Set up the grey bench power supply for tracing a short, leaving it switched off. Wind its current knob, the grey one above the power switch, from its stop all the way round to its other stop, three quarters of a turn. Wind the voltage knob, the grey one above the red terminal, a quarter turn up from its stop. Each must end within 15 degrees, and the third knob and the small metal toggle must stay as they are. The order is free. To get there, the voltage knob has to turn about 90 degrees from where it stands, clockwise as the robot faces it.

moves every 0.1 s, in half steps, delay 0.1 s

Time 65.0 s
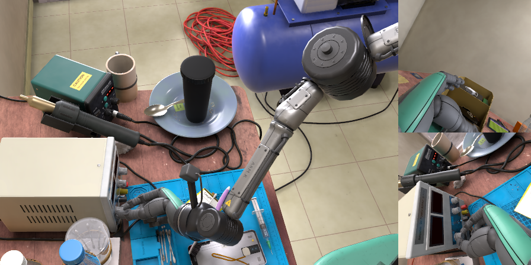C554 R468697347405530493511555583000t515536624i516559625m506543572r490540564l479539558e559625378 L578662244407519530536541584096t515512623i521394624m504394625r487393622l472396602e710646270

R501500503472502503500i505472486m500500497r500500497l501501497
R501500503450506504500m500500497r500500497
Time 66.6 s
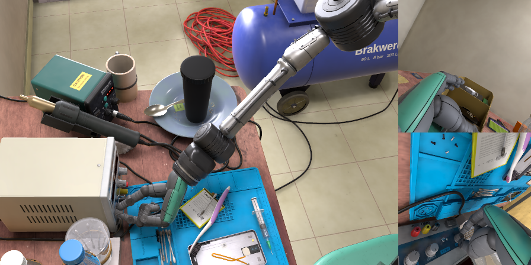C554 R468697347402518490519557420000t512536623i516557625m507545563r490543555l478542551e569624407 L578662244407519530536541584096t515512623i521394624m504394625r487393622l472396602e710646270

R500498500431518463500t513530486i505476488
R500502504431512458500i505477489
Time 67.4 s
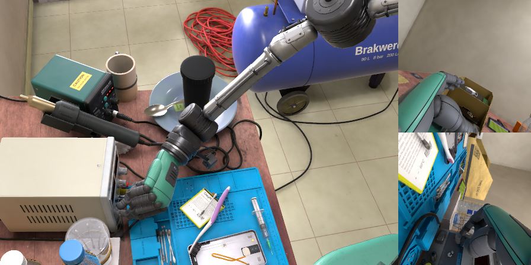C554 R468695347414545477519486403000t510542622i516554624m507545563r490543555l478542551e563620403 L578662244407519530536541584096t515512623i521394624m504394625r487393622l472396602e710646270

R503512499498500495500t508519493i504480491
Rt503506498i501493497
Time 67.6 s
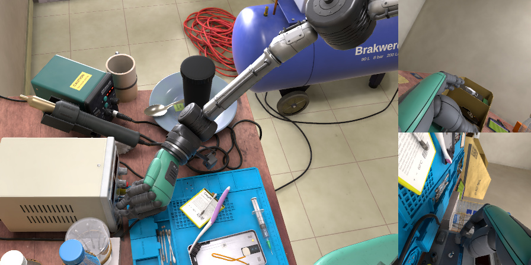C554 R468695347414546476518484403000t509542622i516554624m507545563r490543555l478542551e563620402 L578662244407519530536541584096t515512623i521394624m504394625r487393622l472396602e710646270

R500514500499498497500t500499500i500501500
Rt501498500i500501500
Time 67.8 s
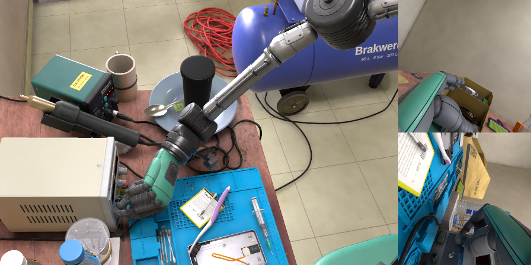C554 R468695347414546476518483403000t508542622i516555624m507545563r490543555l478542551e563620402 L578662244407519530536541584096t515512623i521394624m504394625r487393622l472396602e710646270

R501510498t502497500i500501499
Rt503497500i500501499
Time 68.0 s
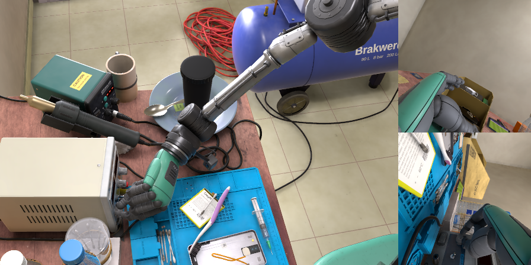C554 R469696347415546475519482403000t506541622i516557625m507545563r490543555l478542551e563621401 L578662244407519530536541584096t515512623i521394624m504394625r487393622l472396602e710646270

Rt505492501i499506500m500500502r500499501l500499501 L498500499
Rt508487502i499510501r500499502
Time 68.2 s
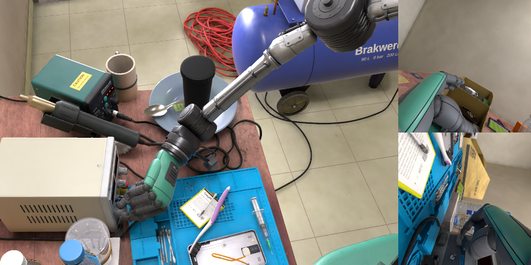C554 R469696347415546475519482404000t506539621i516558624m507545563r490543556l478542551e563621401 L578662244407519530536541584096t515512623i521394624m504394625r487393622l472396602e710646270

Rt511484503i499508501m500499507r500498506l500499504
Rt512486503m500499504r500499504l501497505
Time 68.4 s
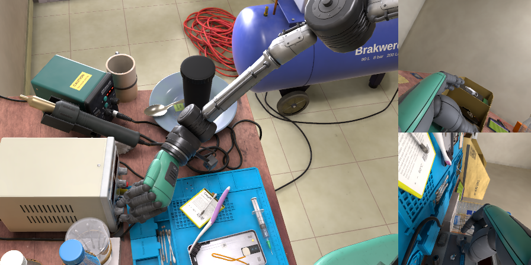C554 R469696347415546475519482403008t510531623i515564625m507545564r490542557l478541551e563621401 L578662244407519530536541584096t515512623i521394624m504394625r487393622l472396602e710646270

R500502500t506495502m500499507r500500505l501498506
R507500499504502502500t500501501m500500505r500499505l500500503
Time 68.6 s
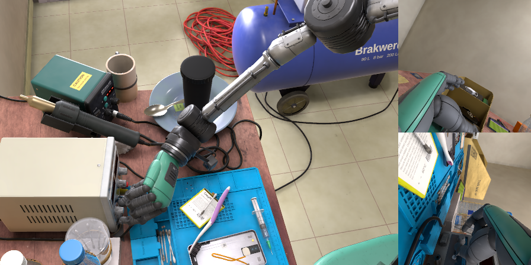C554 R469697347415546475519482403017t518523624i515566625m507544569r490541561l479539556e563621401 L578662244407519530536541584096t515512623i521394624m504394625r487393622l472396602e710646270

R515498500509502504500t498503500m499500505r500499505l500501503
R523500497525502513500t497503500l500500502
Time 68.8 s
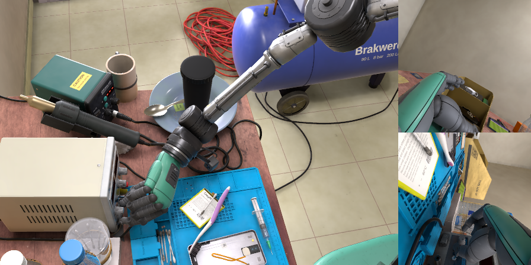C554 R470697347414546477518485403015t517525625i515566625m507543573r490540565l478540557e564620403 L578662244407519530536541584096t515512623i521394624m504394625r487393622l472396602e710646270

R526502496541500525500
R519504496559498535500t499501500m500500501
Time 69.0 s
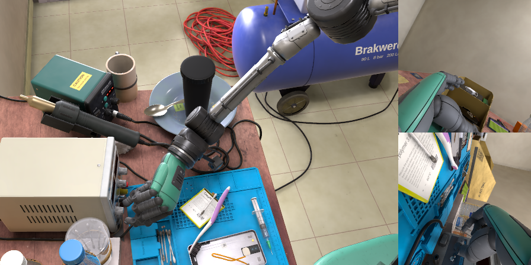C554 R472697347412543481518495402014t516526625i515566625m506543573r490540566l478539559e564620406 L578662244407519530536541584096t515512623i521394624m504394625r487393622l472396602e710646270

R512504497572492541500
R508506497582484543500
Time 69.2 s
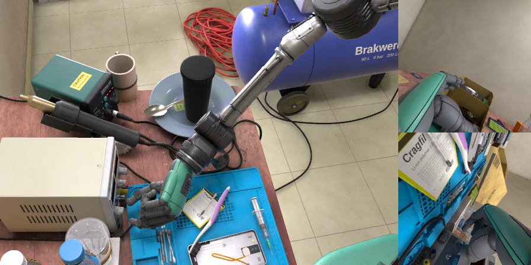C554 R473697347407535489518519403014t515526625i515566625m506543574r490540566l478539559e567620409 L578662244407519530536541584096t515512623i521394624m504394625r487393622l472396602e710646270

R504506500590476544500
R503506503593472537500
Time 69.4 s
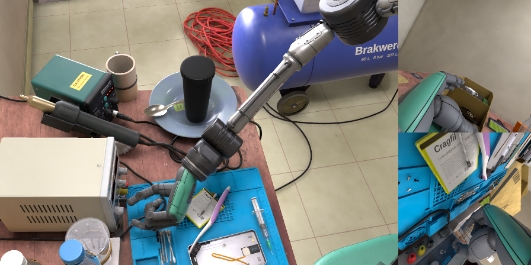C554 R474697347402519491519556419013t515527625i515566625m506543574r490540566l478539559e574626410 L578662244407519530536541584096t515512623i521394624m504394625r487393622l472396602e710646270

R500504504595472527500
R499498502593476517500e479490488
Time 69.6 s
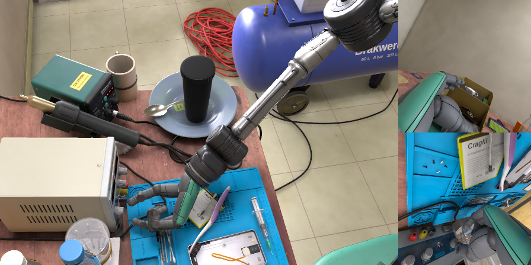C554 R474698347402513488518576437013t515527625i515566625m506543574r490540566l478539559e574627410 L578662244407519530536541584096t515512623i521394624m504394625r487393622l472396602e710646270

R499498502591478512500
R501498503592480506500
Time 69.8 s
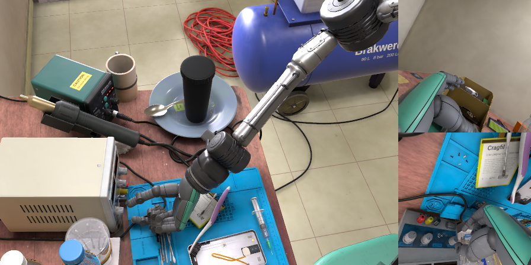C554 R474697347402512483516595475013t515527625i515566625m506543574r490540566l478539559e571626408 L578662244407519530536541584096t515512623i521394624m504394625r487393622l472396602e710646270

R498496504591482503500
R499496502591486501500
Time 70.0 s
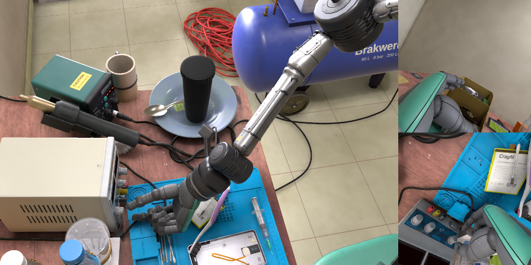C554 R474697347403516481515599507013t515527625i515566625m506543574r490540566l478539559e567624404 L578662244407519530536541584096t515512623i521394624m504394625r487393622l472396602e710646270

R500498500590488499500
R499500497593492498500
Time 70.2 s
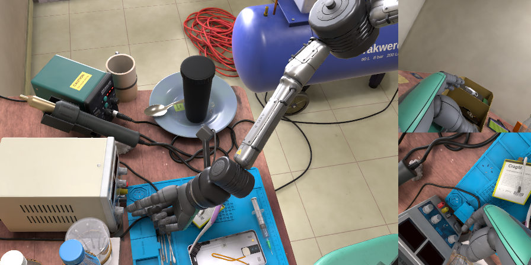C554 R474697347404521482513591539013t515527625i515566625m506543574r490540566l478539559e565625398 L578662244407519530536541584096t515512623i521394624m504394625r487393622l472396602e710646270

R500500496584494498500
R502498495553498499500
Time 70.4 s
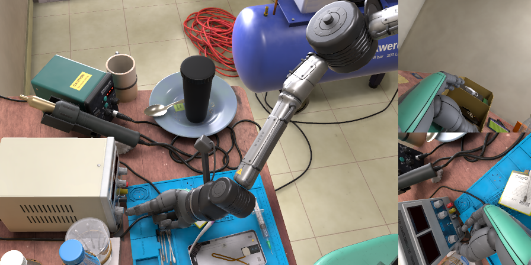C554 R474697347404525486512579560013t515527625i515566625m506543574r490540566l478539559e564626394 L578662244407519530536541584096t515512623i521394624m504394625r487393622l472396602e710646270

hold
hold
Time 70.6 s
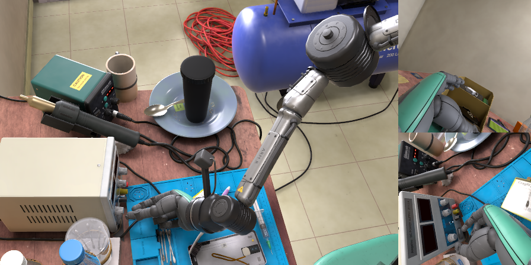C554 R474697347404527489512569572013t515527625i515566625m506543574r490540566l478539559e563628388 L578662244407519530536540584096t515512623i521394624m504394625r487393622l472396602e710646270

hold
R490500502
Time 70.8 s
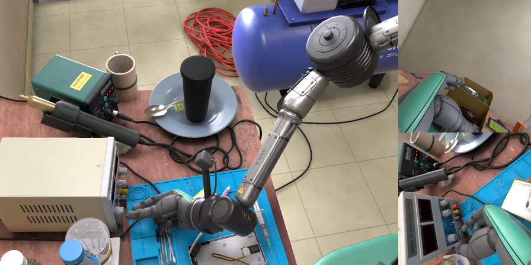C554 R474697347404527490512569572013t515527625i515566625m506543574r490540566l478539559e563628387 L578662244407519530536541584096t515512623i521394624m504394625r487393622l472396602e710646270

R481500503
R477500503
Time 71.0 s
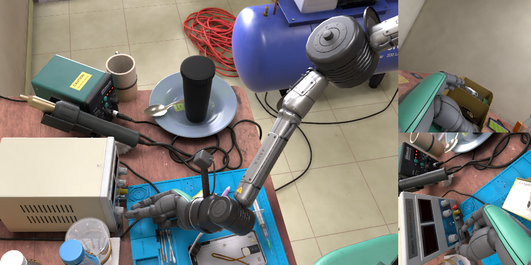C554 R472697348404527490512569571013t515527625i515566625m506543574r490540566l478539559e563628386 L578662244407519530536541584096t515512623i521394624m504394625r487393622l472396602e710646270

R478500501t500504500
R483498499t500506500i500497501
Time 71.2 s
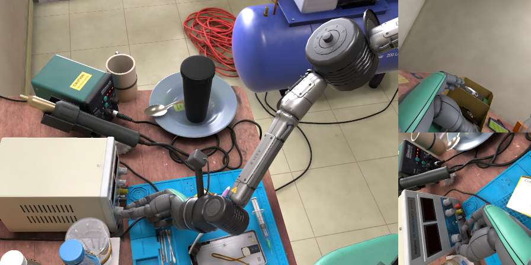C554 R470697348404527490512569571013t515527625i515566625m506543574r490540566l478539559e563628385 L578662244407519530536541584096t515512623i521394624m504394625r487393622l472396602e710646270

R491498500
R497500501t500506499i500496500
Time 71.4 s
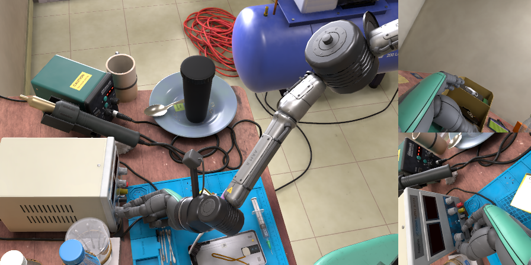C554 R469697348404527490512569571008t515531625i515565626m506543574r490540566l478539559e562628384 L578662244407519530536541584096t515512623i521394624m504394625r487393622l472396602e710646270

Rt500505500i501494500
R500500500498500499500t500505500i501494500
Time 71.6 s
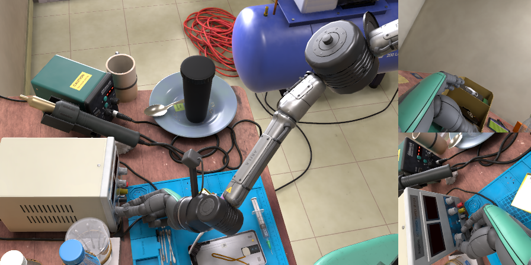C554 R468697348404527490512569571004t515533624i516562626m506543574r490540566l478539559e562627384 L578662244407519530536541584096t515512623i521394624m504394625r487393622l472396602e710646270

R500500500t500499500i501495500
Rt500502499i500498499
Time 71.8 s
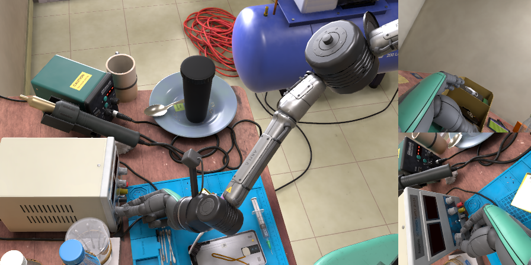C554 R468697348404527490512570571003t515534625i516560626m506543574r490540566l478539559e562627384 L578662244407519530536541584096t515512623i521394624m504394625r487393622l472396602e710646270

R500500500497500501500t501513495i501488495m500500499r500500499l501500499
Rt502526490i503478490m500500497r500500497l501501498
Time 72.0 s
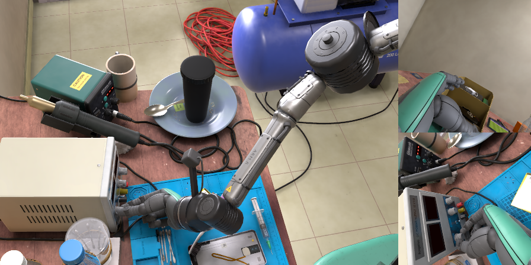C554 R468697348404527490512570570002t515534624i516559625m506543574r490540566l478539559e562627384 L578662244407519530536541584096t515512623i521394624m504394625r487393622l472396602e710646270

R500500500497500501500t504532486i506471486l501501497
R500500500487502501500m500500497r500500497
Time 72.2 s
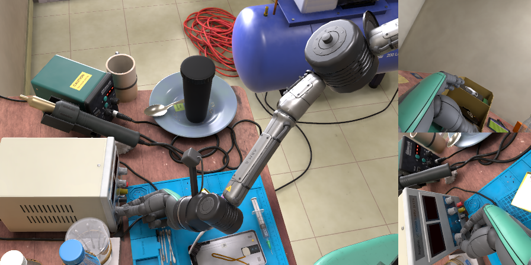C554 R468697348404527489512571570000t515536624i516558625m506544573r490540564l479540558e562627384 L578662244407519530536541584096t515512623i521394624m504394625r487393622l472396602e710646270

R501500503473504501500t503530486m500500497r500500497l500500498
R501502503453506503500i506471486m500500497r500500497l500500498
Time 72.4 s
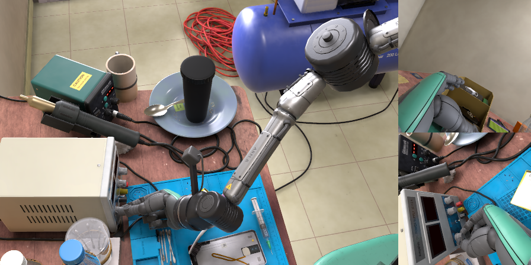C554 R468697347404526489512575565000t515536624i516558625m506544571r490540563l479540556e562627385 L578662244407519530536541584096t515512623i521394624m504394625r487393622l472396602e710646270

R501504503437510503500m500500497r500500497l500500498
R502504501429512501500
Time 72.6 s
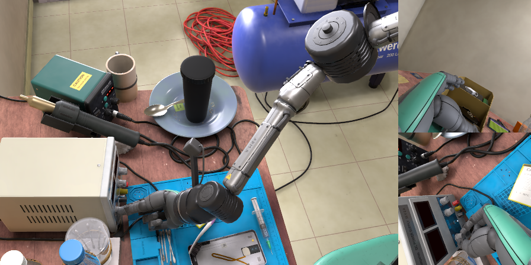C554 R468697348403521486513588545000t512536624i516557625m506544569r490540560l479540554e563626392 L578662244407519530536541584096t515512623i521394624m504394625r487393622l472396602e710646270

R501504498429512501500t507530486i505473486m500500497r500501497l500501498
R501502498428510501500e521500546
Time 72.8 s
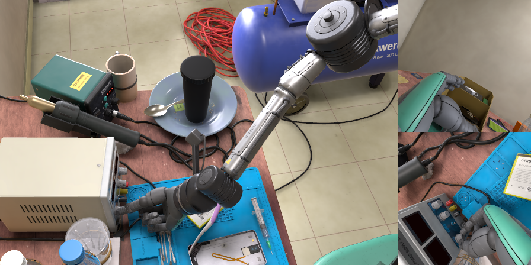C554 R468697348403518486515597521000t509536624i517556625m506544568r490540559l479540554e565625397 L578662244407519530536541584096t515512623i521394624m504394625r487393622l472396602e710646270

R502502496428510499500t512531486i505475487m500500497l500501498
R502500496429510497500m500500497r499501498l500501498
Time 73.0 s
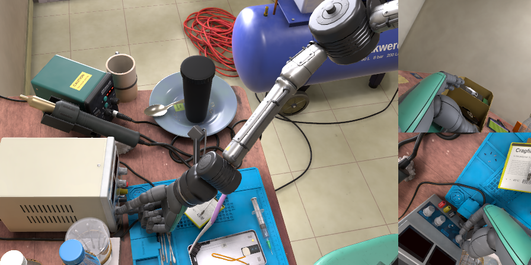C554 R468697348402515486516599496000t507536623i518555624m506544566r491541558l478541552e567626401 L578662244407519530536541584096t515512623i521394624m504394625r487393622l472396602e710646270

R502500496429510497500t515531486i503476488
R502500495427508496500
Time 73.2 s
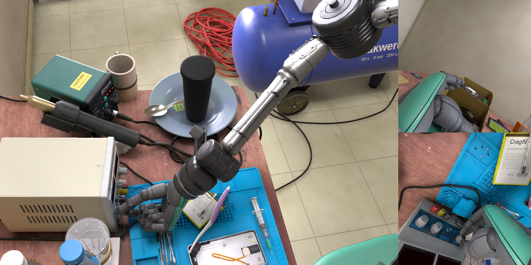C554 R468698348402513486517594471000t507536623i517555624m506544564r490542557l478542551e569626404 L578662244407520530536541584096t515512623i521394624m504394625r487393622l472396602e710646270

R502498495430508495500t517531486m500501499r500502499
R502498496444508493500
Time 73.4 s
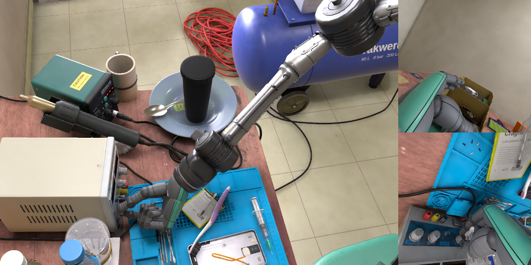C554 R468698348402512486517587453000t507536623i518555624m506544564r490542556l478542551e570626405 L578662244407519530536541584096t515512623i521394624m504394625r487393622l472396602e710646270

R502498496459508493500
R502498496476506496500t517531485
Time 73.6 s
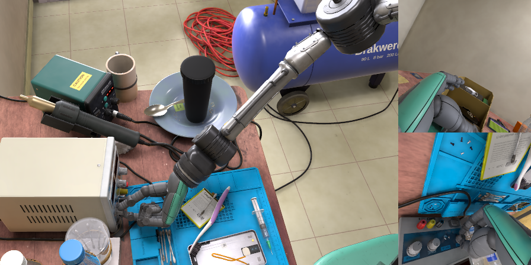C554 R468698348402512486518576438000t508536623i518555625m506545563r490543556l478542551e570626406 L578662244407520530536541584096t515512623i521394624m504394625r487393622l472396602e710646270

R502498496488504497500
R502498496495502498500t518531485
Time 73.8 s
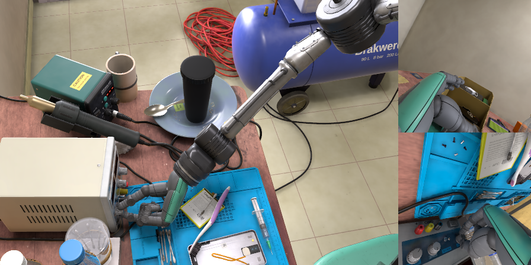C554 R468698348402512487518571432000t508537623i518556625m506545563r490543556l478542551e570626407 L578662244407520530536541584096t515512623i521394624m504394625r487393622l472396602e710646270

Rt514524490i502480491
R502500496498500499500t504508498i500493498
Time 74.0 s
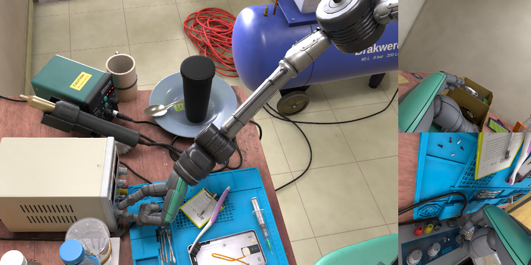C554 R468698348402513488518569430000t510536624i518556625m506545563r490543556l478542551e570625407 L578662244407519530536541584096t515512623i521394624m504394625r487393622l472396602e710646270

R502500496498500499500t499500500i501500500
Rt498500500i501501500
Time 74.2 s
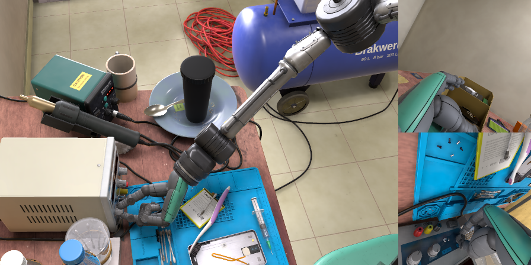C554 R469698348402513488518569429001t510535624i517557625m506545563r490543556l478542551e570625407 L578662244407519530536541584096t515512623i521394624m504394625r487393622l472396602e710646270

Rt499499499i501501499
Rt499499499i500502499
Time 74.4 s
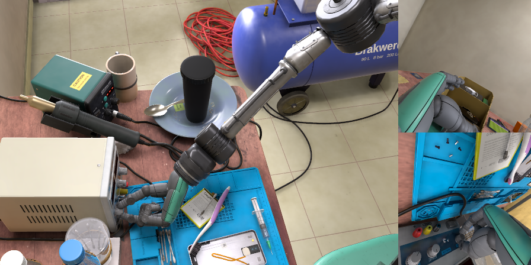C554 R469698347402513488518568429003t509533624i518558625m506545563r490543556l478542551e570625407 L578662244407519530536541584096t515512623i521394624m504394625r487393622l472396602e710646270

Rt501494499i500506500m500500502r500499501l500499501
Rt504492500i498509500m500499505r500499502
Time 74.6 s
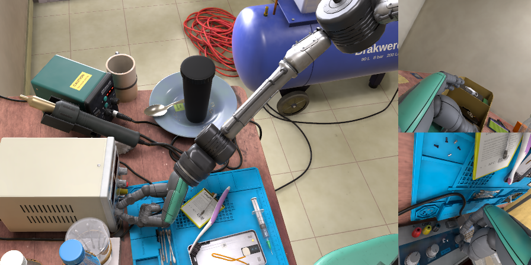C554 R469698347402513488518568429004t509533624i518559625m506545563r490543556l478542551e570625407 L578662244407519530536541584096t515512623i521394624m504394625r487393622l472396602e710646270

Rt505494501i498507501m500498507r500498506l501498505
Ri498503500m500499508r500499504l501499504
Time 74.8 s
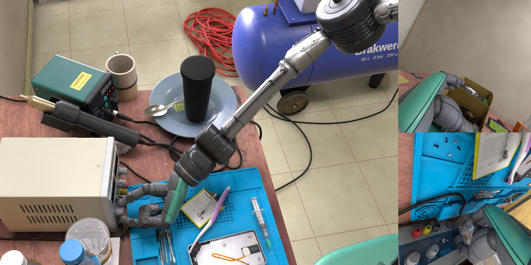C554 R469698347402513488518568429012t511527623i517565625m506544566r490542557l478541552e570625406 L578662244407519530536541584096t515512623i521394624m504394625r487393622l472396602e710646270

R509498500503500499500t503500501m500500506r500499507l501498504
R520498500511498500500i499500500r500499505l501498503
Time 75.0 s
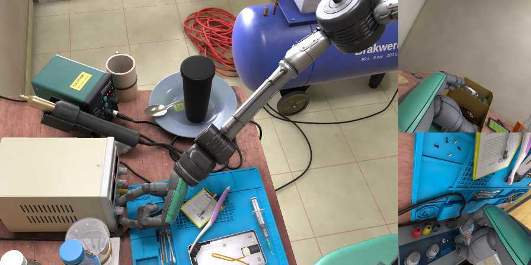C554 R469698347402513488518569429014t513526624i516567625m506543571r490541561l479540555e570625406 L578662244407519530536541584096t515512623i521394624m504394625r487393622l472396602e710646270

R532496501528496501500m500500502
R536494507547494503500l500500502
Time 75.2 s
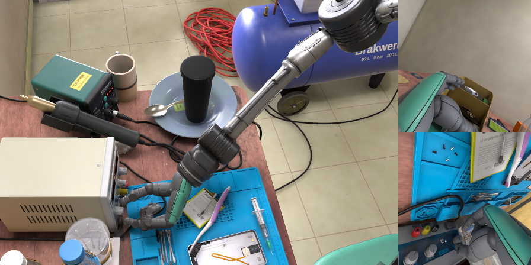C554 R472697347402514488519574436014t515526625i515567625m506543573r490540565l479538557e573627409 L578662244407519530536541584096t515512623i521394624m504394625r487393622l472396602e710646270

R527492523568494504500r500500501
R516492538583494504500e497494503
